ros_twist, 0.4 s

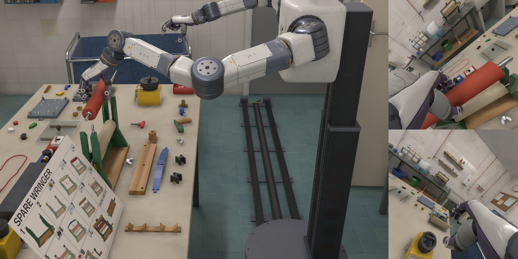R 575 -440 333, 49 -4 -87, 87 -8 49, 52, tips 15 13 124, 24 80 125, 7 80 125, -10 40 66, -22 39 59. L 764 185 301, 0 0 -100, -100 -1 0, 40, tips 15 -17 125, 22 -72 125, 4 -72 126, -13 -72 122, -27 -68 109. Base. Camera 348 1574 882, 6 -89 -45, -100 -5 -2

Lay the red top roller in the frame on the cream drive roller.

right_twist: {linear: {x: 0.000, y: 0.000, z: 0.000}, angular: {x: 0.00, y: 0.00, z: 0.00}}
right_gripper: {position: 0.052}
right_thumb: {thumb_x: 0.000, thumb_y: 0.000, thumb_z: 0.000}
right_index: {index_x: 0.000, index_y: 0.000, index_z: 0.000}
right_middle: {middle_x: 0.000, middle_y: 0.000, middle_z: 0.000}
right_ring: {ring_x: 0.000, ring_y: 0.000, ring_z: 0.000}
right_little: {little_x: 0.000, little_y: 0.000, little_z: 0.000}
left_twist: {linear: {x: 0.013, y: -0.026, z: -0.047}, angular: {x: 0.00, y: 0.01, z: 0.00}}
left_gripper: {position: 0.025}
left_thumb: {thumb_x: 0.000, thumb_y: 0.000, thumb_z: 0.000}
left_index: {index_x: 0.000, index_y: 0.000, index_z: 0.000}
left_middle: {middle_x: 0.000, middle_y: 0.000, middle_z: 0.000}
left_ring: {ring_x: 0.000, ring_y: 0.000, ring_z: 0.000}
left_little: {little_x: 0.000, little_y: 0.000, little_z: 0.000}
cmd_vel: {linear: {x: 0.000, y: 0.000}, angular: {z: 0.000}}
